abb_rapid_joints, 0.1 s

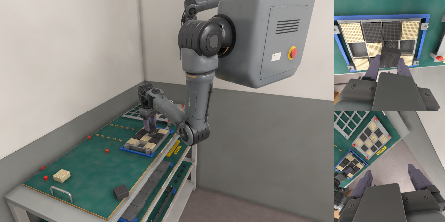R joints 121 22 -123 84 -73 30 149, 559 -173 399, 0 0 -100, 0 -100 0, 94. L joints 2 -4 -4 103 7 -102 14, 447 194 96, 5 -9 -99, 30 -95 10, 46. Torso joints 536. Base. Camera -454 726 656, 74 -53 -41, -59 -81 -3
T_ROB_R: MoveAbsJ [121.0,21.9,-122.7,84.4,-72.9,30.3,148.7], vmax, fine, tool0;
T_ROB_R: g_MoveTo 94.0;
T_ROB_L: MoveAbsJ [1.5,-3.7,-3.7,103.0,7.3,-101.8,14.3], vmax, fine, tool0;
T_ROB_L: g_MoveTo 46.2;
Set_torso [536.4];
Set_base [0.0,0.0,0.0];

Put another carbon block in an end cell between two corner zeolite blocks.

T_ROB_L: MoveAbsJ [5.3,-5.0,-4.8,98.4,9.3,-102.5,18.1], vmax, fine, tool0;
T_ROB_L: g_MoveTo 40.2;
